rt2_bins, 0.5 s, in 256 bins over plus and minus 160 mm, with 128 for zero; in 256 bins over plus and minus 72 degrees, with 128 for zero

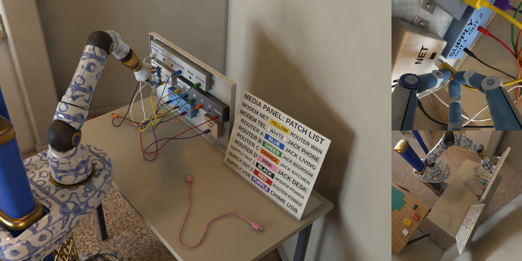R 689 182 966, 57 -16 -81, -79 17 -59, 5, tips 0 -19 146, 6 0 143, -7 0 142. Base. Camera -570 -1078 2030, 62 50 -60, 63 -78 0

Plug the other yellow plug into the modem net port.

0 133 126 129 129 131 127 246 128 128 128 128 128 128 128 128 128 128 128 128
